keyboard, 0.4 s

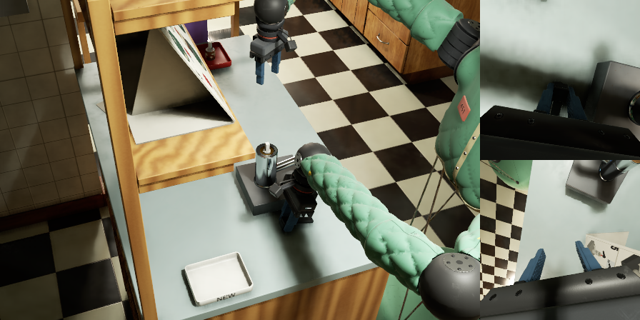R 86 958 1383, 0 100 0, -63 0 -78, 59. L 130 1165 1019, -25 96 -8, -30 0 95, 25. Base. Camera 1185, 1 68 73, 100 -1 0

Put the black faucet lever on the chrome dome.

L> r47 w1 l2 x13
